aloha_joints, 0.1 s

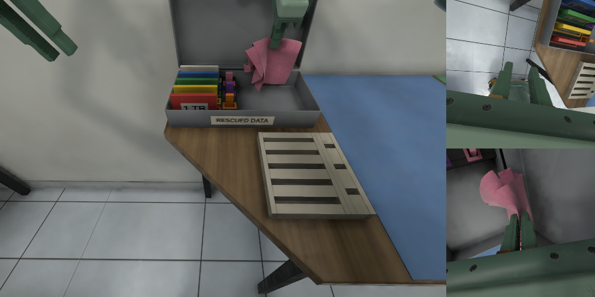R joints 139 12 -96 50 -118 102 -83, 794 -123 131, 38 -1 -93, 93 0 38, 4. L joints 147 53 -85 95 -107 121 6, 600 245 188, 17 -26 -95, -5 -96 26, 26. Torso joints 36. Base. Head 0 49. Camera 308 0 294, 66 0 -75, 0 -100 0
[2.561, 0.917, -1.480, 1.658, -1.866, 2.105, 0.112, 0.23, 2.433, 0.206, -1.684, 0.877, -2.065, 1.774, -1.451, 0.04, 0.036, 0.000, 0.000, 0.000, 0.000, 0.848]

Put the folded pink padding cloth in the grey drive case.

[2.561, 0.918, -1.479, 1.659, -1.866, 2.105, 0.112, 0.23, 2.419, 0.255, -1.680, 0.989, -2.079, 1.754, -1.376, 0.00, 0.036, 0.000, 0.000, 0.000, 0.000, 0.847]
